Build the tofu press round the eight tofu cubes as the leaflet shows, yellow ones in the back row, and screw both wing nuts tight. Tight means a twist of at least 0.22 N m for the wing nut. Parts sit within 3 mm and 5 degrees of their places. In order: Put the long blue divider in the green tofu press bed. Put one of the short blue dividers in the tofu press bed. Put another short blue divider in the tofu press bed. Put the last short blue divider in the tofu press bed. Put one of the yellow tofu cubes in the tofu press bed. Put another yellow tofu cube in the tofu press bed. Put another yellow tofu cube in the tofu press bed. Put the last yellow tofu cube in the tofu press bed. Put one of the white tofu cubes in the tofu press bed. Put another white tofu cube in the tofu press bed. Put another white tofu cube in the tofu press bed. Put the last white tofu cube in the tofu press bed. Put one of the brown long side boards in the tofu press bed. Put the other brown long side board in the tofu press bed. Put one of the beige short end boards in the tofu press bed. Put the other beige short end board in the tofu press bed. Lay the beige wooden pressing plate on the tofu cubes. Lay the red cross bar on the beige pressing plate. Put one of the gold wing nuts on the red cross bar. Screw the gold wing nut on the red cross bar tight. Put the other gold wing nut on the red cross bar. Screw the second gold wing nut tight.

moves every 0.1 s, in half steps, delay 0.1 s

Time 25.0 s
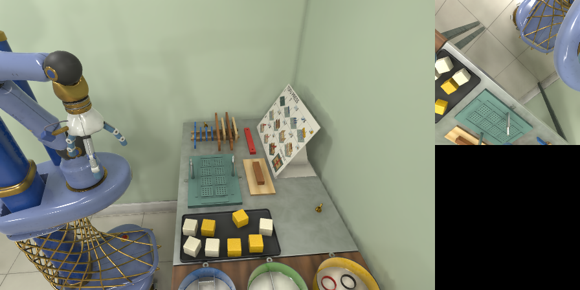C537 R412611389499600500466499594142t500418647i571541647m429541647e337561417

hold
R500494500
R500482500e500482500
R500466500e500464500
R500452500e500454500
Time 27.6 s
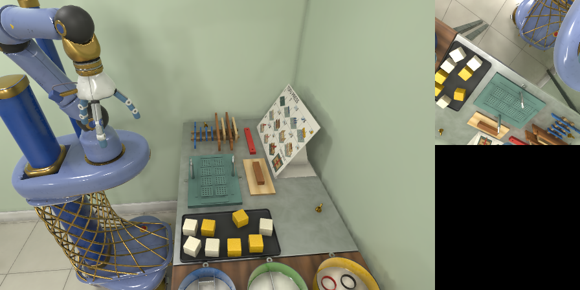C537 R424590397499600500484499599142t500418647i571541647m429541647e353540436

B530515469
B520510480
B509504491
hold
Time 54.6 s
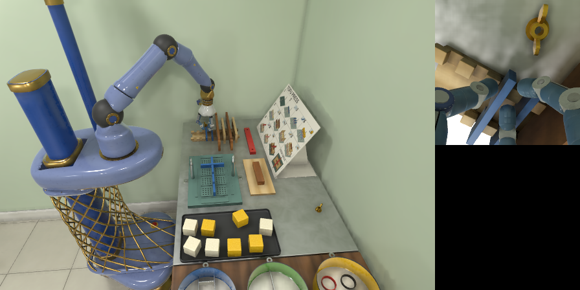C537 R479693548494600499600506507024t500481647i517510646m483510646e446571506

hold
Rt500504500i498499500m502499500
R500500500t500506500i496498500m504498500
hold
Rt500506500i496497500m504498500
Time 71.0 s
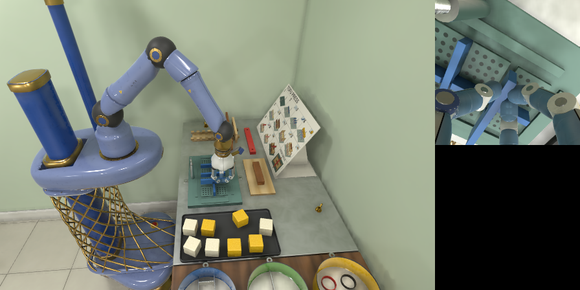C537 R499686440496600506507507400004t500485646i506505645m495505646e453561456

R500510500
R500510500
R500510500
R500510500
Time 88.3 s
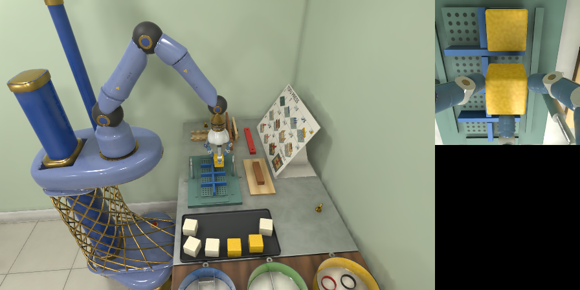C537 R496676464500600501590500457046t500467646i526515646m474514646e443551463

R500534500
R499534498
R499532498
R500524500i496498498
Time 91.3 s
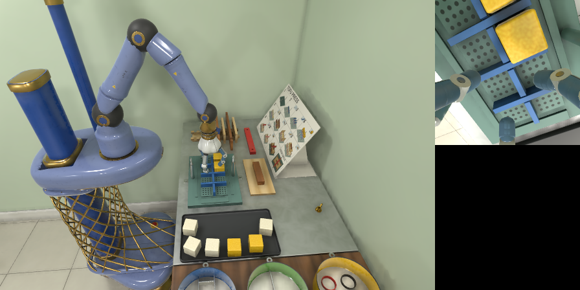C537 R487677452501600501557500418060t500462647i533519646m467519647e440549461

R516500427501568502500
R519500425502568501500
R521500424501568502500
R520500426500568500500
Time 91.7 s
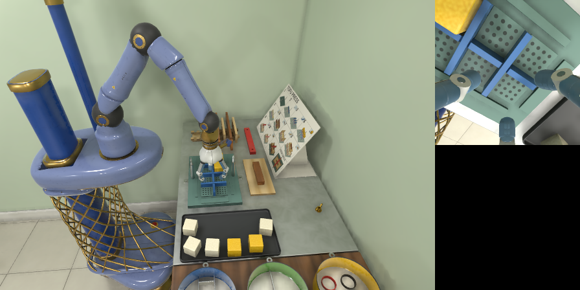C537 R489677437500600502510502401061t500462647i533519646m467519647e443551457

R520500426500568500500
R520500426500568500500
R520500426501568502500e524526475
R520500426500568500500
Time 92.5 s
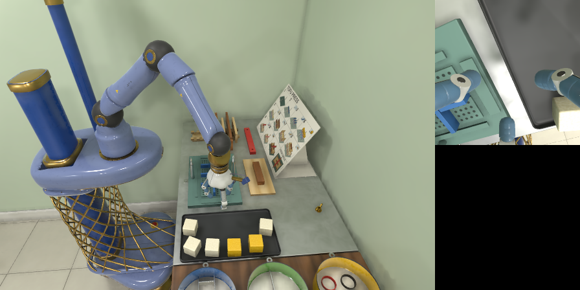C537 R498677406500600502422502437061t500462647i533519646m467519647e454562448

R520500426500568500500
R520500426500568500500
R520500426500568500500
R522500426500568500500
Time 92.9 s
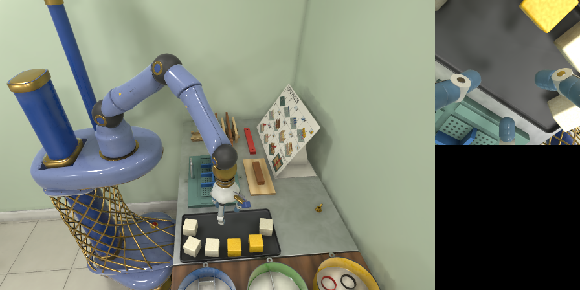C537 R502677392501600503403501477061t500462647i533519646m467519647e459571443

R520500426500568500500
R520502428500568500500
R518506433500562500500
R511522456498540501500
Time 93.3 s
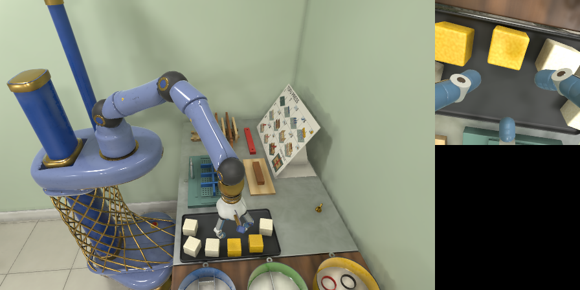C537 R507677375501600503405500532061t500462647i533519646m467519647e463582435

R505536480498518501500
R501528498
R500510500499500498500
hold
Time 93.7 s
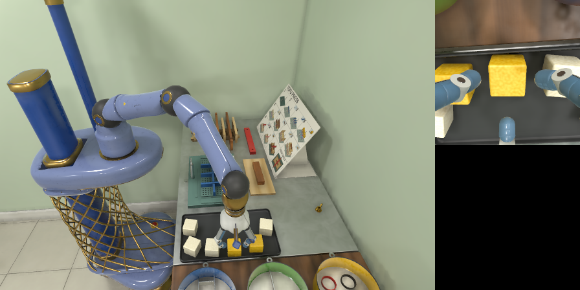C537 R508683369500600502413499549061t500462647i533519646m467519647e465590430

hold
R500516500498500501500
R501530502497498503500
R501536502497498503500
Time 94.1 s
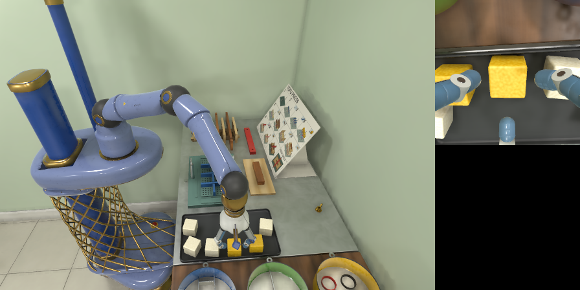C537 R508684369501600501413500549061t500462647i533519646m467519647e465590430

R502530499
R500518500
hold
R501500502
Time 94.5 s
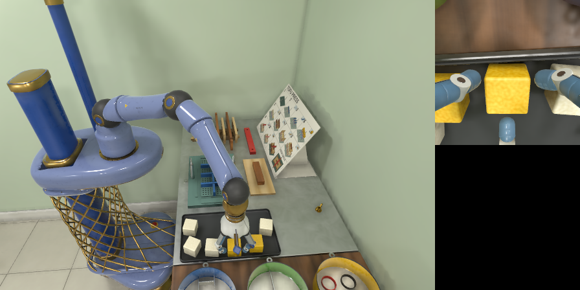C537 R508690369499600500412499548061t500462647i533519646m467519647e466594430

Rt500503500i498499501m503499500
Rt500509500i493496501m508496500
Rt500502500i499499500m502499500
Rt500505498i494496498m506496498
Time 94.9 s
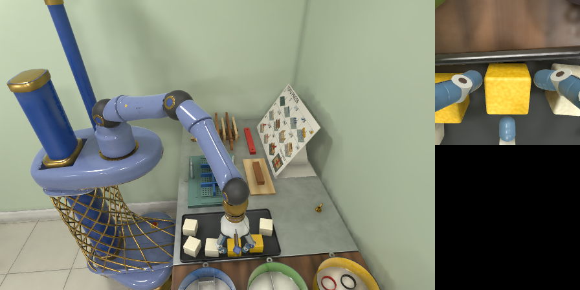C537 R508690369500600500412500548059t500463647i533519647m468518647e466594430

Rt500504498i494496498m506497498
Rt500506498i493496498m507496498
Rt500505499m504498499
hold
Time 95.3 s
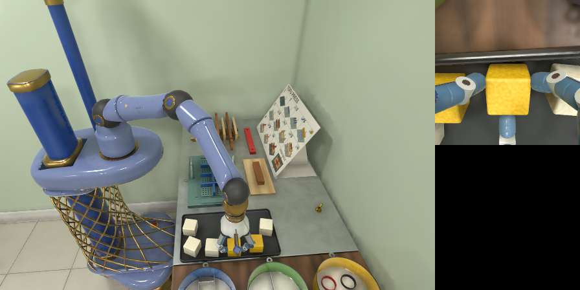C537 R508690369500600500412500548047t500468646i529517646m474515646e466594430

hold
R500474500m504498499
R498452507500496500500
R494450541500476500500
R490464579500454500500
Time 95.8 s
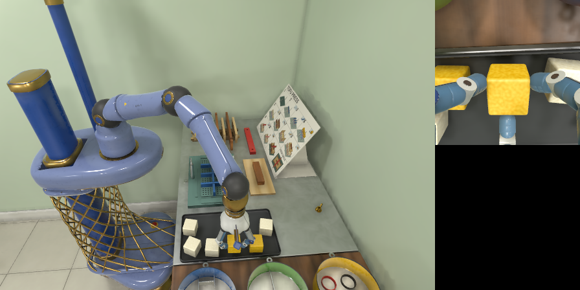C537 R508686370500600500412500547047t500469646i528517646m474515646e465591431

R486474605500440500500
R484478612499436502500
R484480612499434502500
R484480612501434502500
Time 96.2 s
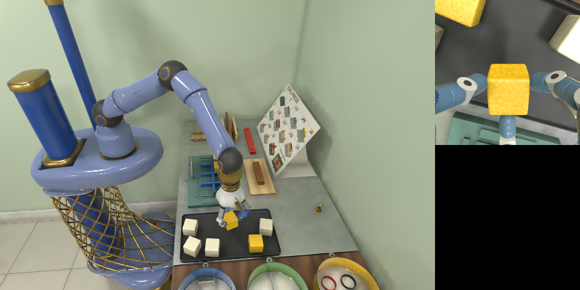C537 R505679392500600499400500505047t500469646i528516646m474515646e462575445

R484480610501436502500
R484480610501436502500
R484480612501434502500t500503500
R484480610501434502500
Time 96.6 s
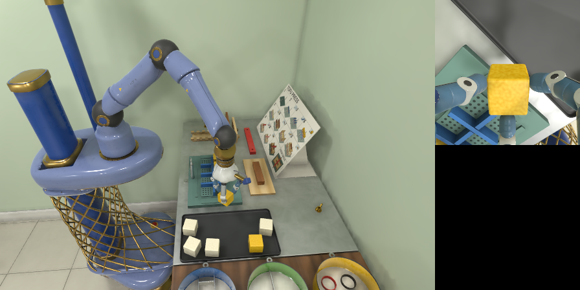C537 R502675415501600499409500460046t500469646i528516646m474515646e455563457

R484480610501436502500m505497499
R486480609501436502500
R487482607500438500500
R487488599500442500500t500503499
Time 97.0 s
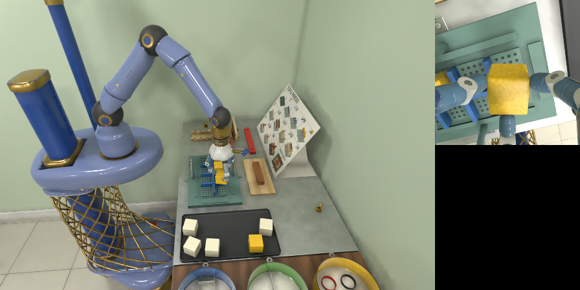C537 R499672434501600499432499426046t500469646i528516646m474515646e447554466

R490510565501462502500m504497498
R495530528501484502500
R500526506i496498499
R500510500
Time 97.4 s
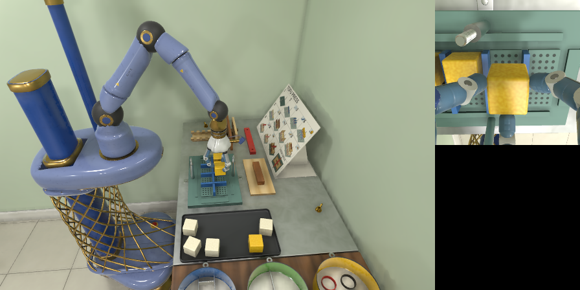C537 R497674449500600498456499410046t500469646i528516646m474514646e444552470

hold
Rm503498499
R499500498502500499500
R499508498504498501500
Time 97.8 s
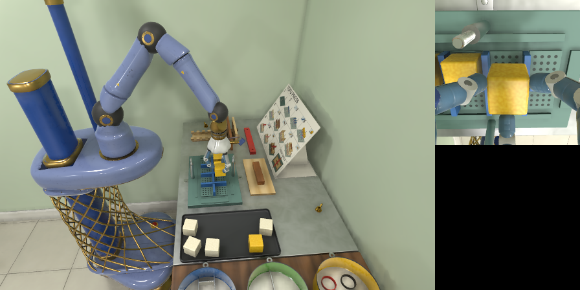C537 R497675449501600499456499410046t500469646i528516646m474514645e445553470

R500518500505498503500
R500530500
R500534500i496497499m504499499
R500534500
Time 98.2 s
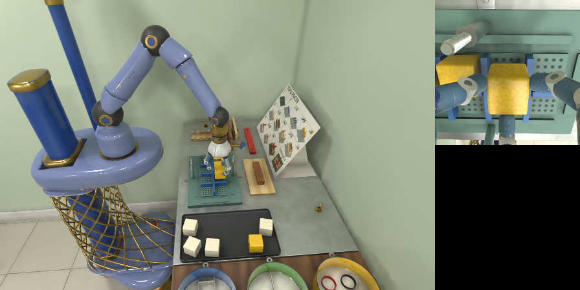C537 R497680449499600501457501410046t500469646i528516646m474514645e447555468

R500530500
R500524500
R500516500m503498499
R500508500
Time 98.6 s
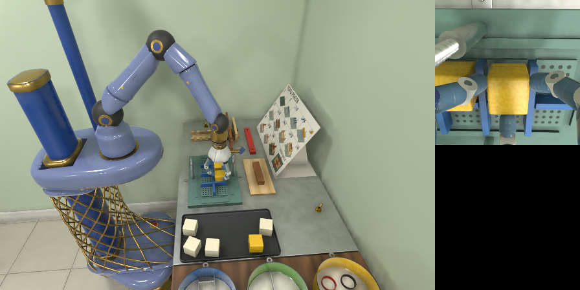C537 R497685449499600501457501410046t500469646i528516646m475515645e451558468

Ri496498499
hold
hold
Rt500501500i498499500m502499500
Rt500499500i500499500m500500501
Ri501500500m499501500
Rt500499500i501501500m499501500
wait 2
R500476500
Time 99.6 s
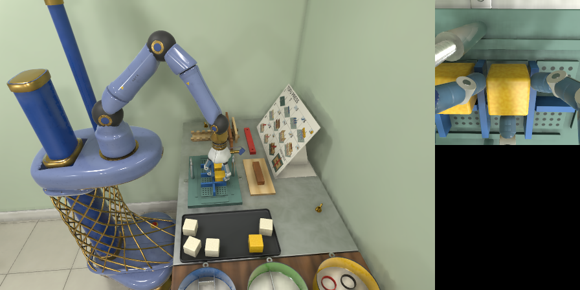C537 R497686449499600501457501410048t500468646i529517646m474515646e452559468

R501454496500494500500t500497500i502501500m498501500
R508456477500472500500t500494500i505502500m495503500
R517474456500450500500i504502500m494503500
R524490442500436500500
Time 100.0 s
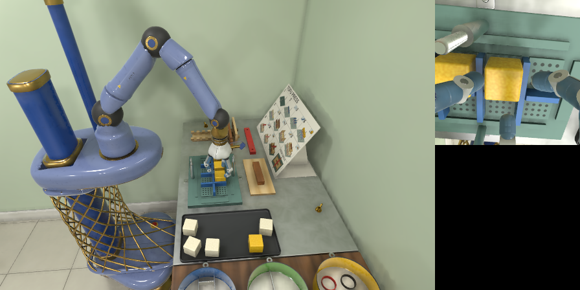C537 R498679446500600501469501405055t500464646i532518646m471517646e448556467

R523496440498430499500m497502501
R523498438498430499500
R523500440498430499500
R523500438500430500500
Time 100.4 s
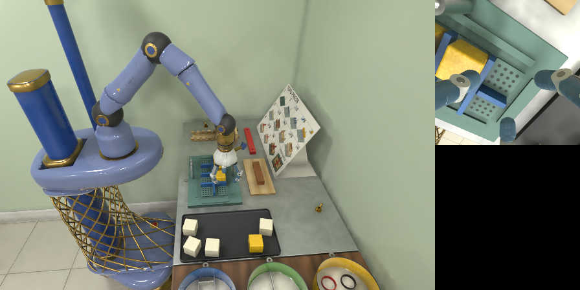C537 R502678435499600500512500401061t500462646i533519646m467519646e450557457

R523500438500430500500
R525498438498430499500
R523498440498430499500
R523500440498430499500
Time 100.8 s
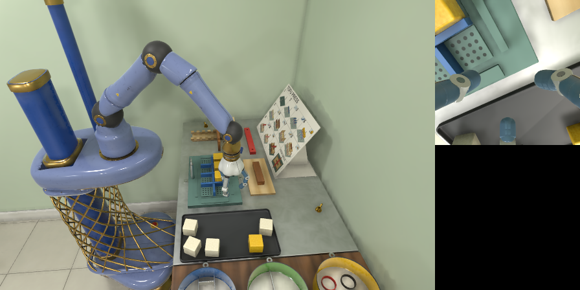C537 R508678420499600499564500423061t500462646i533519646m467520647e452561447

R523500440500428500500
R525500439500428500500
R523500438498430499500
R523500440498430499500
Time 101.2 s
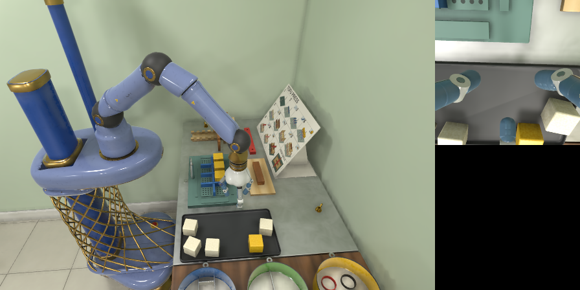C537 R513678408499600499594501465061t500462646i533519646m467520647e453566436

R523498440498430499500
R523500440500430500500
R523500440500430500500
R523500440498428501500
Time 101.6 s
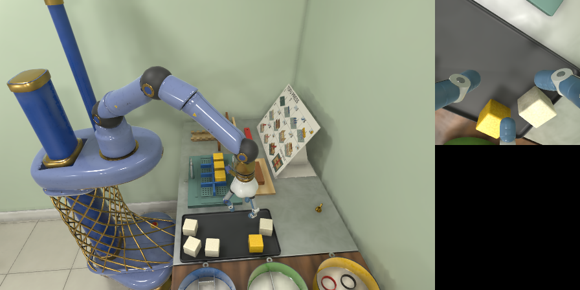C537 R518678395500600499599501515061t500462646i533519646m467520647e454573426

R523498438498428501500
R523498438498430501500
R525500439498430499500
R524502442498430499500
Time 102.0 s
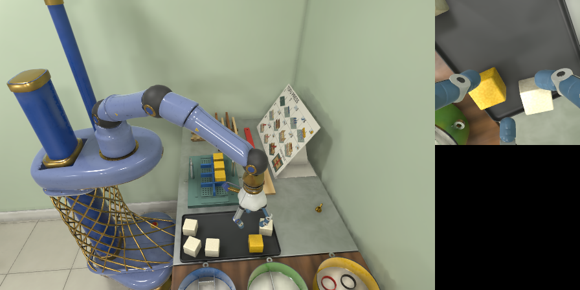C537 R523678382499600498578501562061t500462646i533519646m467520647e455584418

R521506445498436501500
R515522463498458501500
R508536483499480498500
R503528497
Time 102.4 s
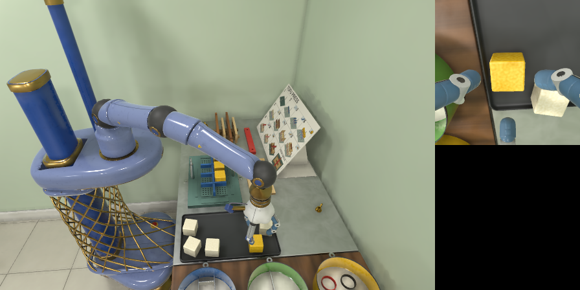C537 R527681373500600498550502587061t500462646i533519646m467520647e457598413

R500512500
hold
hold
R500514500499502502500
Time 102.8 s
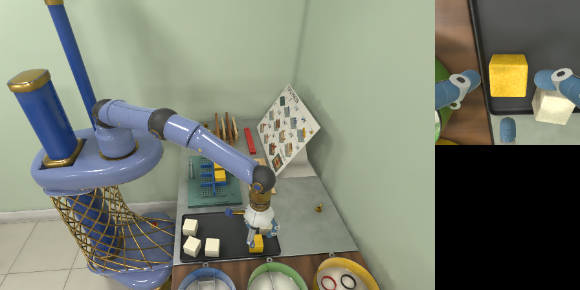C537 R527684373501600498548501587061t500462646i533519646m467520647e457600412

R498528501499502504500
R499536502
R499532502
R500518500
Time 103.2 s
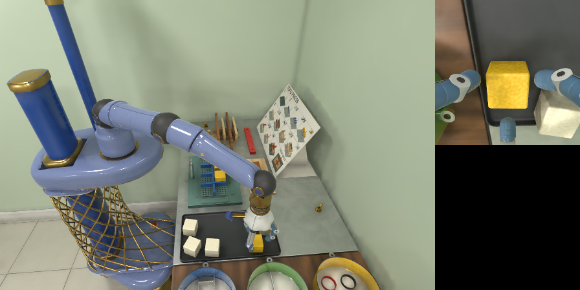C537 R526689373499600498549502587061t500462646i533519646m467520647e459604413

hold
hold
Rt500502500i498499500m502498500
Rt500508500i493496500m507495500
Rt500503500i499499500m501499500
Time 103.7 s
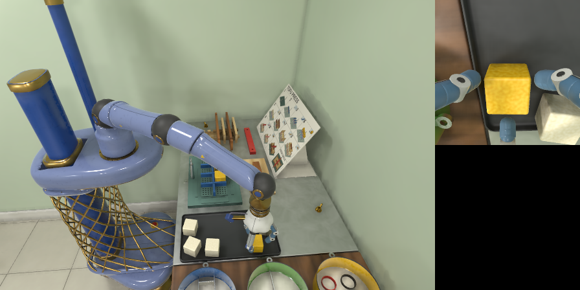C537 R526691373499600498549503587059t500463646i533519646m468519647e459605412

Rt500504499i495497499m506497498
Rt500504499i494496499m506497498
Rt500505499m507496498
hold
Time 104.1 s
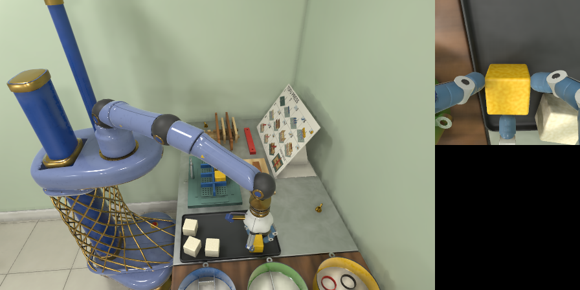C537 R526691373499600498549503587050t500467646i529517646m473516645e459605412

Rt500505499
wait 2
R500478500
R499454502500502500500
R492432517500510500500
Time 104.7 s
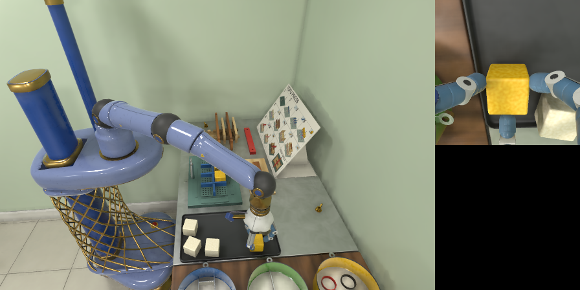C537 R527688373499600498549503587047t500468646i528516646m474515645e459604412

R484428533500522500500
R474446559502540499500
R463470580502556501500
R457484594502566501500
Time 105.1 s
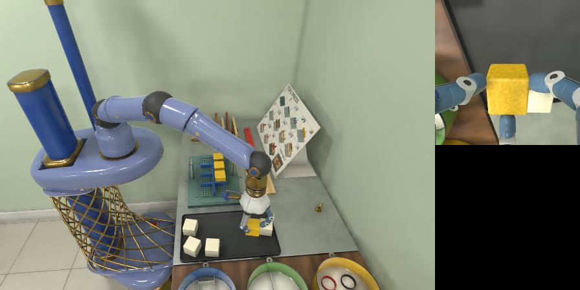C537 R523676382499600498567502575046t500468646i527516646m474515646e455587415

R455488595502566501500
R455488595504566501500
R457488594504566501500
R457486594502566501500
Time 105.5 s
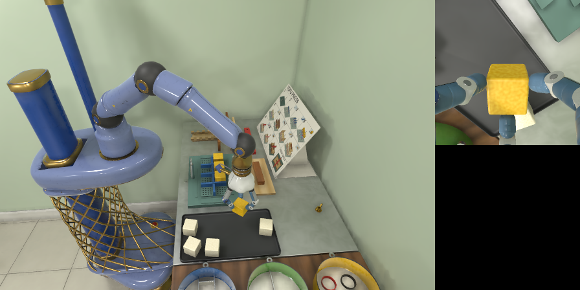C537 R513674401499600500593501536046t500469646i527516646m474515646e450569425

R457486594502566501500
R456488592503566503500
R458488592503566503500
R460492589502564501500
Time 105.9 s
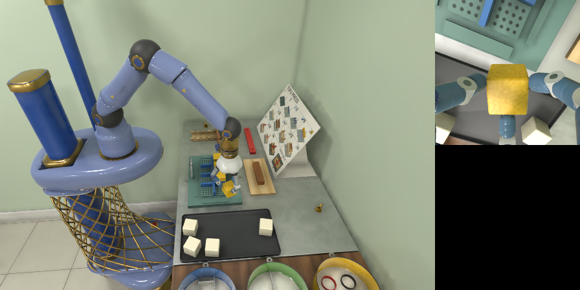C537 R505672418499600501600501495046t500469646i527516646m474515646e446558438

R461498581501556502500e479472545
R475514552501536502500
R491530521
R499526502502504501500
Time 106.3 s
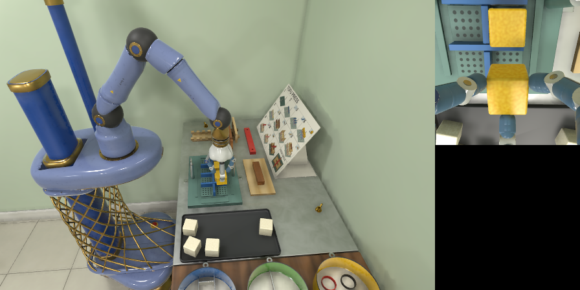C537 R498673434499600501590501457046t500469646i527516646m474515646e442552448

hold
Rt500503499i495498498m504497499
hold
R502500499498498501500
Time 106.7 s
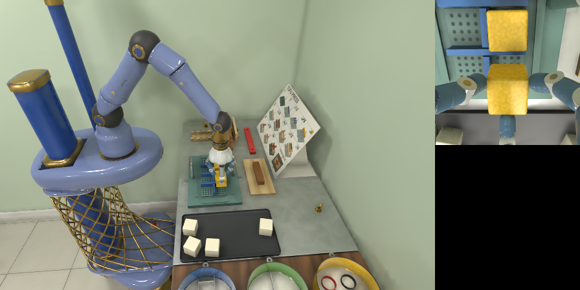C537 R498675434498600502590502456046t500469646i527516646m474515646e444554447

R501502502494498500500
R501508504489498499500
R499520504489498499500
R501534502
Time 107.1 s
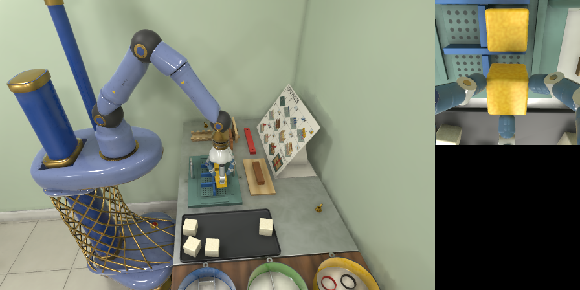C537 R498676434499600497590500457046t500468646i526516646m474515646e445554449

R500538500
R500536500
R498528501
R500518500
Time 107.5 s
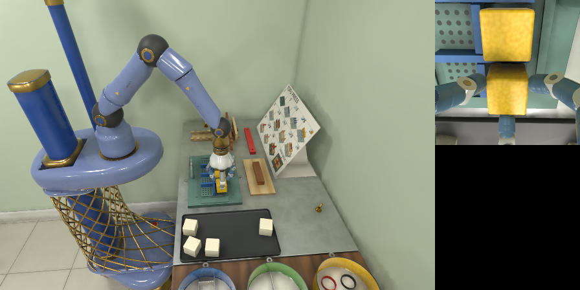C537 R498683434499600495590499457046t500468646i526516646m474515646e449557450

R500508500i497498499
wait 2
Rt500502499i498498499m504498499
Rt500501500i499499500m501499500
Rt500499500i501500500m499500500
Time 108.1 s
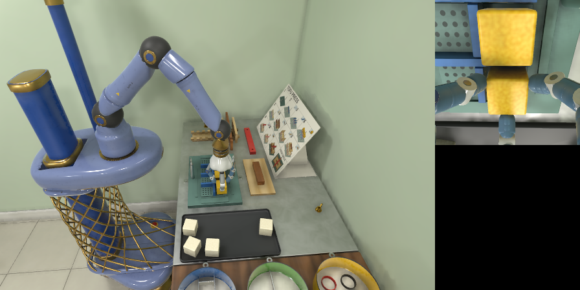C537 R498686434499600495590499457046t500469646i527516646m474515646e450559450

R500500500t500499500i501501500m499501500
Rt500498500i502501500m498501500
Rt500497500i502501500m498501500
Rm498501500
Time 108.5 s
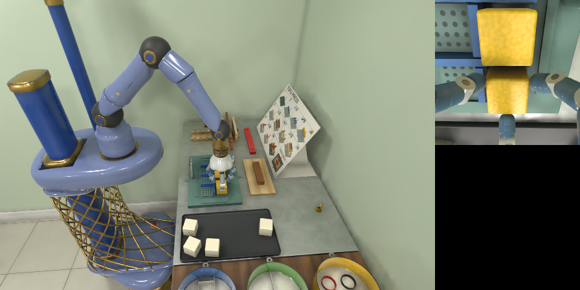C537 R498686434499600495590499457051t500466646i529517646m472516646e450559450

hold
Ri501501500m498501500
Rt500499500i501501500m498501500
Ri502500500m498501500
hold
Ri501500501
R500496500
R500480500m500501500
